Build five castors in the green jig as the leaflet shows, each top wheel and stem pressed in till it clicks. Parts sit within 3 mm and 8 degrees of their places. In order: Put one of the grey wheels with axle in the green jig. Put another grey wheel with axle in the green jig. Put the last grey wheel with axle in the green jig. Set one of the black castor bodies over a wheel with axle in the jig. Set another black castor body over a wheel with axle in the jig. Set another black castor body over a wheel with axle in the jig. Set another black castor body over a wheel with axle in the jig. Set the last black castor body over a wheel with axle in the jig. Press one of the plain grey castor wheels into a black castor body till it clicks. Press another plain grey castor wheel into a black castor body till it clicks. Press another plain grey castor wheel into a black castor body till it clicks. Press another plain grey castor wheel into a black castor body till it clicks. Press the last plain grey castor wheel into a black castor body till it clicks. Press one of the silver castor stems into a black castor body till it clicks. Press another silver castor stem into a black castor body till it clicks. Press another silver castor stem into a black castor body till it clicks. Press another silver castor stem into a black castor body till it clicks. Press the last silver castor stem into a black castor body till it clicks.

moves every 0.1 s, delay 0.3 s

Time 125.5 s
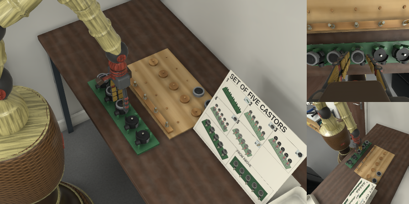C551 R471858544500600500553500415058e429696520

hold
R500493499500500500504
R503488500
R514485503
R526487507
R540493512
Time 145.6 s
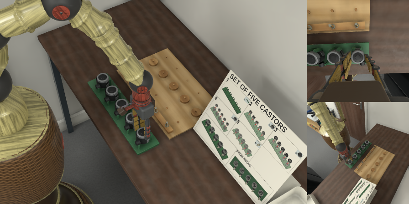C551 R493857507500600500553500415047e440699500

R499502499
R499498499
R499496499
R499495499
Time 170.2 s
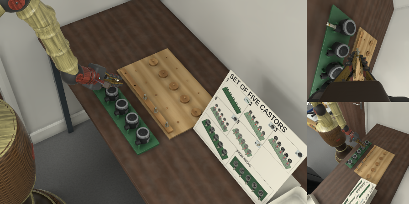C551 R463847561551570550548428551008e401699510

R471504480524537520500
R472505480524537520500
R473509480524536520500
R475513482524535519500
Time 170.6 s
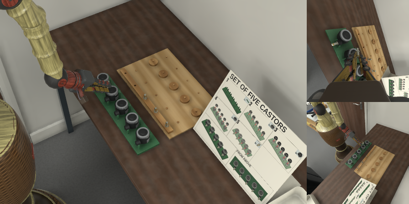C551 R452848554555570546580441493008e398698511

R478522483523534517500
R480531485522532515500
R486531490519528513500
R493525494515522510500
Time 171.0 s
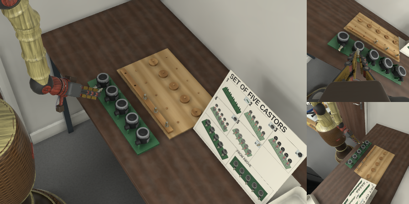C551 R443853547558570542577470444008e397699513

R501513499509513506500
R506504502
R506499502
R504498501
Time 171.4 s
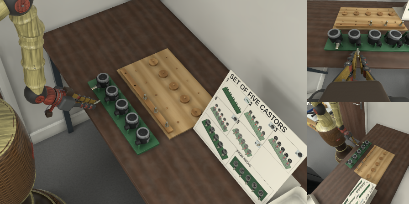C551 R439865544560570538554499416009e401713521

hold
R500498500
hold
hold
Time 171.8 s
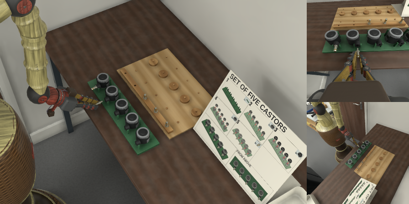C551 R440865545560571538553500415008e402713521

hold
R503498501
R506498502
R507498503
R504499502
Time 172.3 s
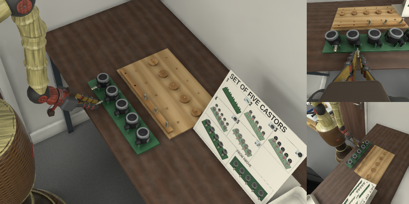C551 R441865545560570538553500415008e402713521

R503499502
R503499501501500500500
R505499502
R507498504
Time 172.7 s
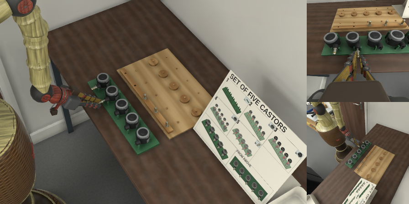C551 R443865547560571538553500415008e402713521

R511498507
R513497508
R511497507
hold
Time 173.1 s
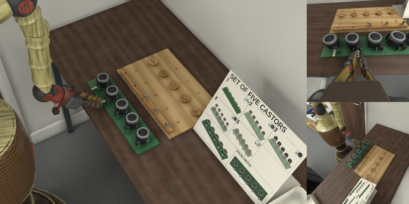C551 R446866548560571538553501415008e403713521

hold
R503497503
R500497501
R498498499
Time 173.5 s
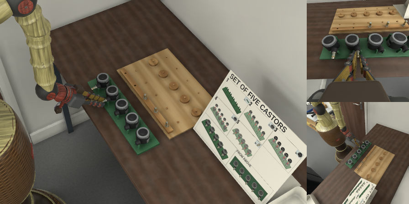C551 R447866549559571538553500415008e404713521

R496497498
hold
hold
hold
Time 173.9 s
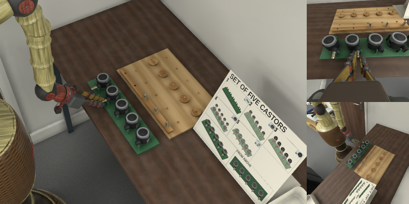C551 R446866549560570538553501415008e403713521

hold
R500499499
R501499500500500500510
hold
hold
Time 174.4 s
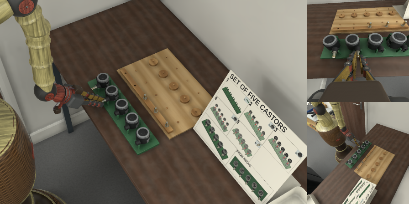C551 R446865548560570538553501415008e403713521

hold
hold
hold
hold
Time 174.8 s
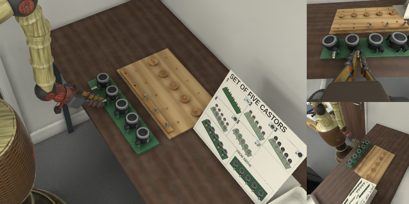C551 R446866549560571538553500415010e403713521

hold
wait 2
R500492499497496498506
R500485499493491495500
R501473500487482491500
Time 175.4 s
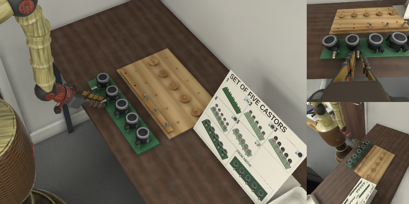C551 R446866549560570538553500415019e403713521

R502466500482474488500
R508466500478469485500
R513474501477468483500
R519483503475465481500
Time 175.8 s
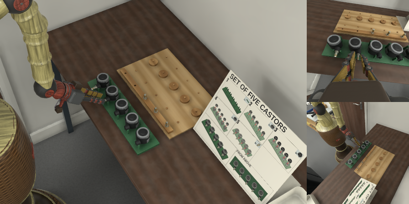C551 R447857549559570540570481431020e399704516

R522488504474463480500
R525491503474462479500
R526493503474461479500
R527495503474461478500
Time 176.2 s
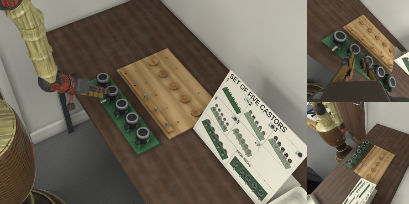C551 R454849550557570544582445482025e399698510

R527497504474462477500
R527499504475462476500
R528500504476462475500
R528501503476462475500
